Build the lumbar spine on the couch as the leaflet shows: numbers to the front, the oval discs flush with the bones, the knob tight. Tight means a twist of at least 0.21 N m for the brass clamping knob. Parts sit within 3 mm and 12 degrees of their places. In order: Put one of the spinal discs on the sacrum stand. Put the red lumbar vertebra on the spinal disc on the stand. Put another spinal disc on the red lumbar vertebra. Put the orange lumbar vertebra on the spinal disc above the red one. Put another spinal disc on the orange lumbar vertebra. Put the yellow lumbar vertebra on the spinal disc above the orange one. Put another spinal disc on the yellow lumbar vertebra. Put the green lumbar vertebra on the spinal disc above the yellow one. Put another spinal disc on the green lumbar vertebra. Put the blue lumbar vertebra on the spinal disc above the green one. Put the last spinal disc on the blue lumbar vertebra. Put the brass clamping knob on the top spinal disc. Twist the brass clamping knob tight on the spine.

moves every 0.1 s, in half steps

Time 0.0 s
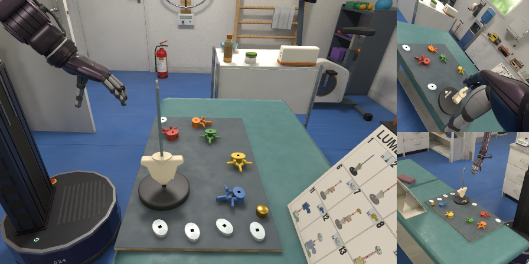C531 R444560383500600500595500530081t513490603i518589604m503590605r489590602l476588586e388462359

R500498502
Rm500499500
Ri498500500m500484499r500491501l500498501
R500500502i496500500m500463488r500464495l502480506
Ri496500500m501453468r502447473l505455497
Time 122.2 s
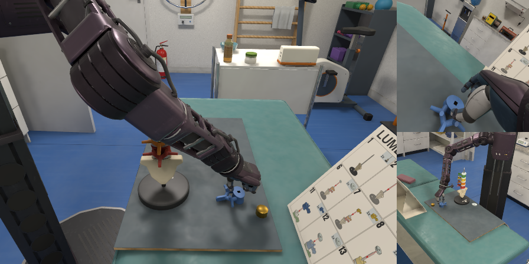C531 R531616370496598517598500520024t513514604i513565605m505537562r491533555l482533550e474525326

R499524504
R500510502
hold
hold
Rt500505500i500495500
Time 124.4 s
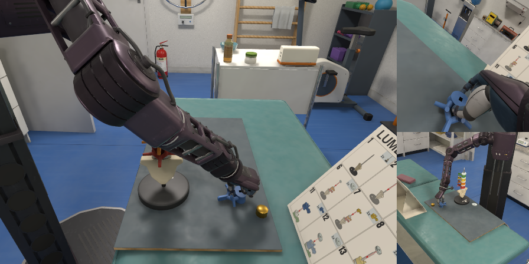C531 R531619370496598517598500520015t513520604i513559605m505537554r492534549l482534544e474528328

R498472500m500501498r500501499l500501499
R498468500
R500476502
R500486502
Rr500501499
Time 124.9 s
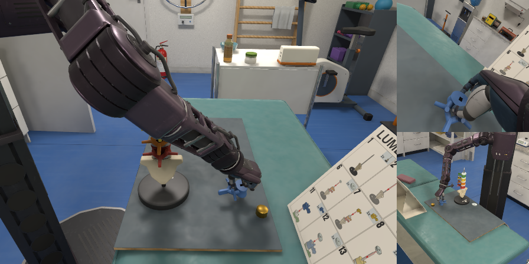C531 R531613370496598517598500520016t513520604i513559605m505538553r492535548l482535543e475523325

R498500502
hold
hold
R500492502e502492500
R500480502e502480500
R500466502e500466500
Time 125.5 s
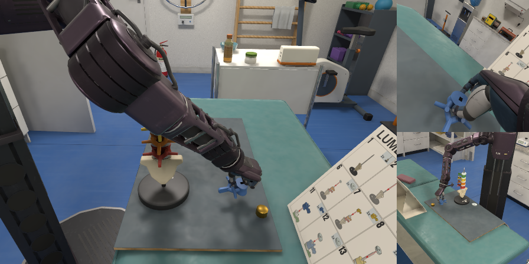C531 R531611370496598517598500520016t513520604i513559605m505538553r492536547l482535543e475522325

R498456500e500456500
R498446502e501448496
R498446502e503448496
R500452502e502452498
R500454502e502456500
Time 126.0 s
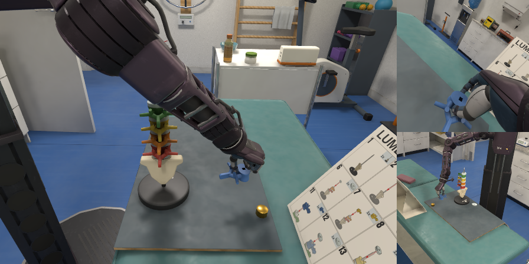C531 R531599370496598517598500520016t513520604i513559605m505538553r492536547l482535543e475509324

R500456502e500456500
R498456502e500456500
R500456502e500456500
R500458502e500460502
R500458502e500458502
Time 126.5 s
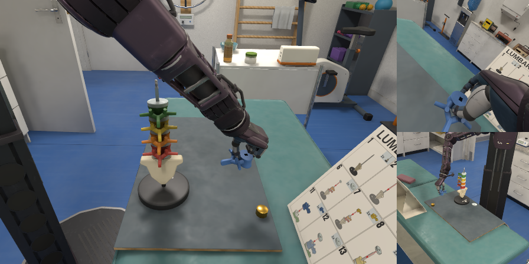C531 R531587370496598517598500520016t513520604i513559605m505538553r492536547l482535543e475498324

R498454502e500454500
R498454502e500454500
R498454502e500454500
R500458502e500458502
R500468502e499468506
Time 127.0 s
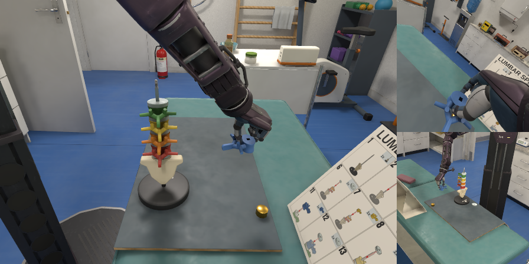C531 R531576370496598517598500520016t513520604i513559605m505538553r492536547l482535543e475487324

R500482502e497480504
Re500494502
hold
hold
hold
R498494502500494500500
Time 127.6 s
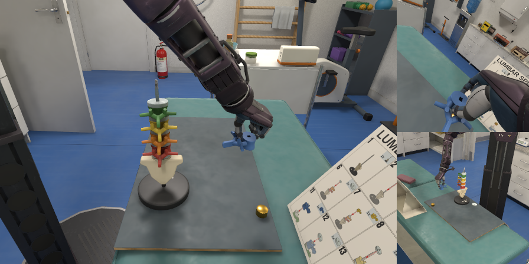C531 R531575370496598517598500520016t513520604i513559605m505538553r492536547l482535543e475485325

R498490502500488500500
R498480502498478500500
R497470504498470500500
R495458505498464502500
R491450506497462504500
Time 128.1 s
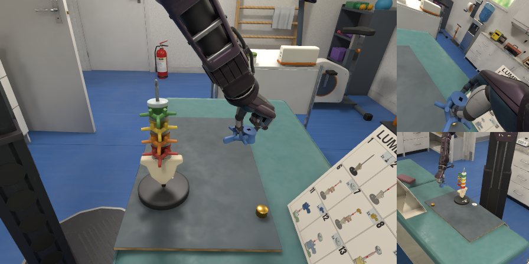C531 R530569371493599515592501540016t513520604i513559605m505538553r492536547l482535543e480476324

R484442507495462505500
R479438506495462505500
R470434507495462503500
R462436505496464501500
R454438508497462504500
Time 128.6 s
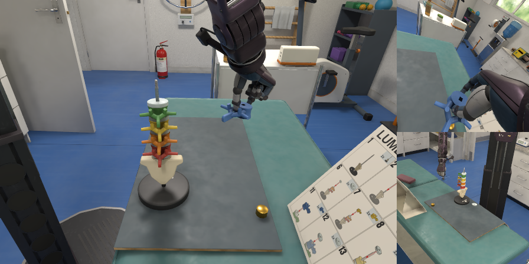C531 R525554372487599507573505568016t513520604i513559605m505538553r492536547l482535543e488455325

R448440509497460504500
R439446509498460502500
R437450511500462500500
R433456510502462500500e487454494
R429464509502462502500
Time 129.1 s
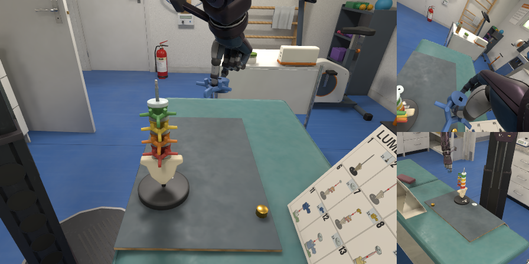C531 R510540374485599501546506589016t513520604i513559605m505538553r492536547l482535543e487439325

R425470509504462503500
R423474510504460501500
R423480510506460501500
R421484510506462503500t503516496
R421490510506464503500
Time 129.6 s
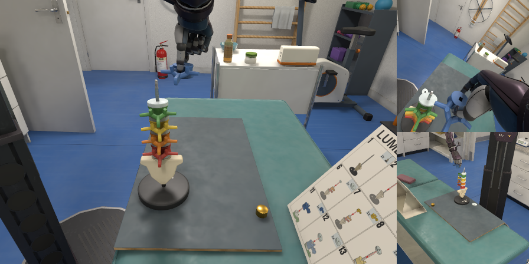C531 R491534376484599499514503599016t513520604i513559605m505538553r492536547l482535543e485433324

R427494509506466503500
R446498506504474503500
R464500506502484502500
R481500503500492500500
hold
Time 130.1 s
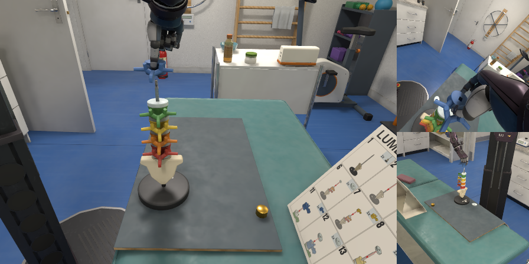C531 R478534377483599499494500600015t515520604i513559605m505538553r492536547l482535543e485432325

Rt500515496
hold
hold
R499504504500494502500
R499510504500490500500
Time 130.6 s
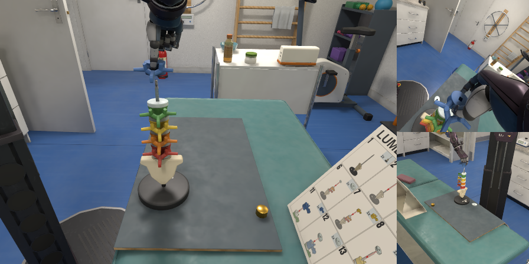C531 R478534377483599498492500600015t514520604i513559605m505538553r492536547l482535543e486432325

R501520504500488500500
R502524502500490500500
R500530502500492500500
R500532502
R499542504500492500500
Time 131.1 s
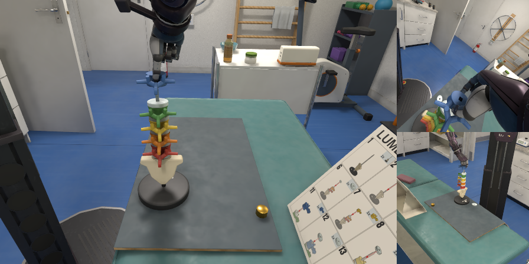C531 R479541377483599497484500599015t514520604i513559605m505538553r492536547l482535543e488439326

R499548504500488500500
R500542502
R500528502t500512497i501488497
R502514502t500504499i501496499
Rt500499500i500501500
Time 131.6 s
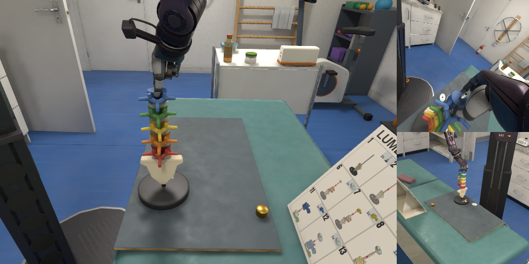C531 R478550377483598496479500598016t514520604i513560605m505538553r492536547l482535543e489449326

Rt499496500i500503500
R500500502t499496500
hold
Rt500499500
hold
Rt500499500
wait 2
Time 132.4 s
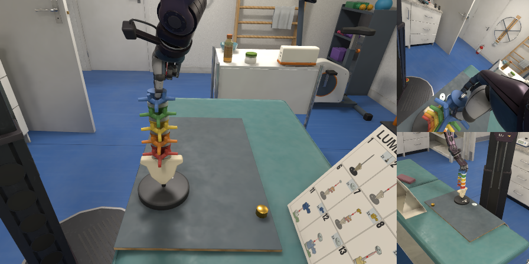C531 R479550376483599496479500598021t514516604i513562605m505538553r492536547l482535543e489449326

R499484504
R503468505
R523458508m500499504r500500501l500500501
R542458514t499495500i500505500m500500505r500498505l500498504
R550464515500506500500m500500505l500499503
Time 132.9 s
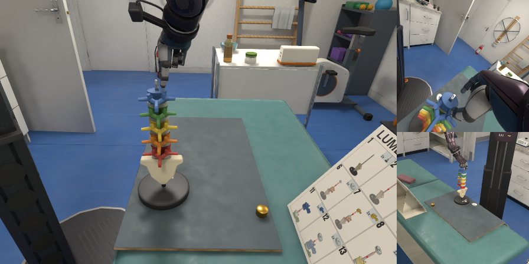C531 R483542378484599496479500598022t514515604i513563605m505537556r492535549l482534544e490441328

R546472517500512498500m500500505r500499503
R524482523499524496500i500502500m500499504r500500502l501499503
R500488535499534494500m500499503
R473496548499538494500m500500502r500500502
R457506559498538491500r500500502l500500501
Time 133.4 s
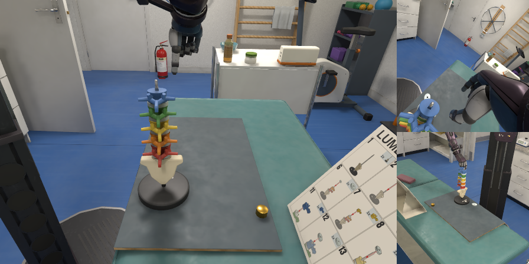C531 R487538385486599499501501600028t513511604i513568605m505536562r492534553l482532549e490438328

R445522567498538491500l500500501
R441540568498538491500
R442560563497538493500r500500501e438670460
R446576551497538495500
R452592542497536495500
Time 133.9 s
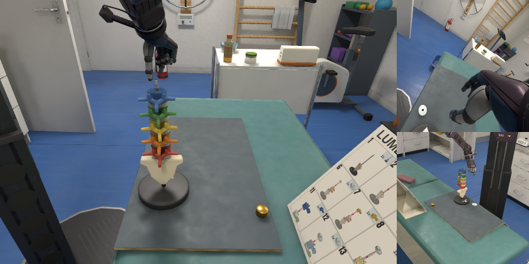C531 R473550400492600500535503594029t513511604i513568605m505537562r492534555l482532550e479471322

R461602537499534494500
R472608529499532496500
R480612521498532498500
R488612512500530498500
R491614504501528496500
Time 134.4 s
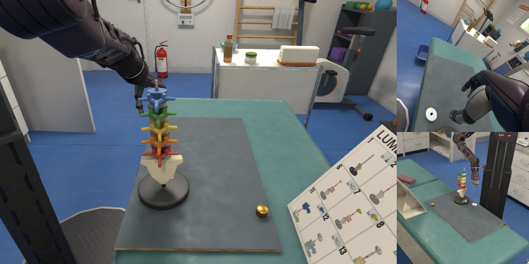C531 R467578406495600501560502580029t513511604i513568605m505537562r492534555l482532550e453502327

R496614499501526496500
R500612498500524498500
R505608497502520498500
R505600497502516498500
R500574500
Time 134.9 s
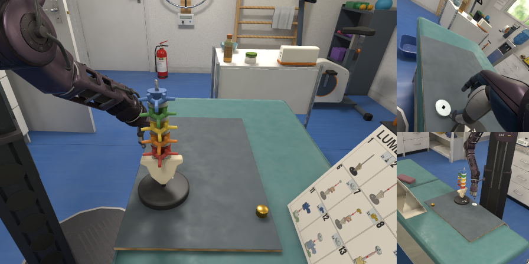C531 R467606405497600504574500567029t513511604i513568605m505537562r492534555l482532550e434517342

R497548504
R499522504500500500500
hold
hold
R500500502
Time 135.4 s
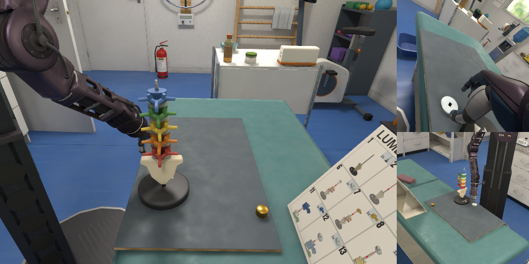C531 R467613406497600504575500566029t513511604i513568605m505537562r492534555l482532550e431520348

hold
R500506502
R500514502
R500528502500498500500
R499540504500496500500
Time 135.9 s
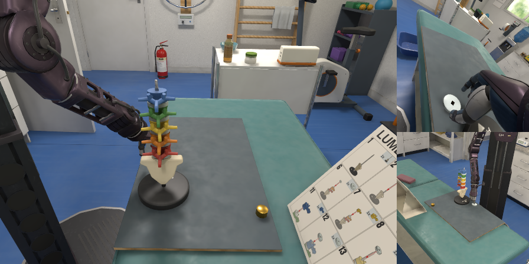C531 R466616406497600504575500566029t513511604i513568605m505537562r492534555l482532550e430521351

R502544502
R500534502
R498522502
R498510502
hold
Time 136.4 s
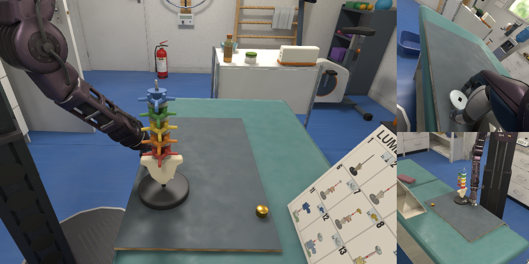C531 R466623406497600504574500567029t513511604i513568605m505537562r492534555l482532550e428524360

hold
Rt500505500i500495500
hold
hold
Rt499504500i500495500
hold
